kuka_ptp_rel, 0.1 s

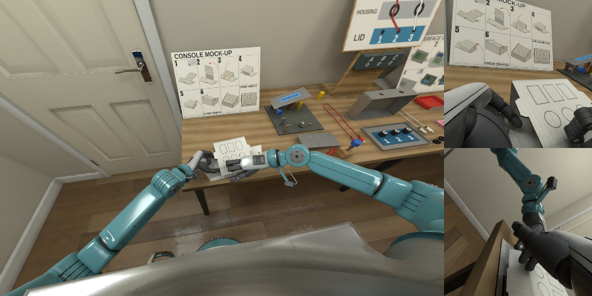R joints 24 53 -48 112 88 -33 -66, 396 -128 844, 30 30 -90, 9 94 34, 0, tips 64 96 80, 23 80 105, 5 84 111. L joints 18 20 -46 102 20 -35 67, 440 -43 841, 0 -79 -62, -100 1 -2, 24, tips 14 -19 124, 15 -73 125, 6 -43 73. Torso joints 326. Base. Head -10 54. Camera 134 -13 1372, 58 -10 -81, -17 -99 0

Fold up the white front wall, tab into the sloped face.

R: PTP_REL {A1 -0.02, A2 0.02, A3 0.02, A4 -0.01, A5 0.08, A6 0.01, A7 -0.08}
L: PTP_REL {A1 0.18, A2 2.64, A3 0.58, A4 2.87, A5 0.95, A6 -1.63, A7 0.34}
L: GRIP(13.6)
L: SET_thumb({thumb_x -1.9, thumb_y 27.1, thumb_z 7.7})
L: SET_index({index_x -3.8, index_y -26.0, index_z 7.5})
L: SET_middle({middle_x 0.0, middle_y 0.0, middle_z 2.7})
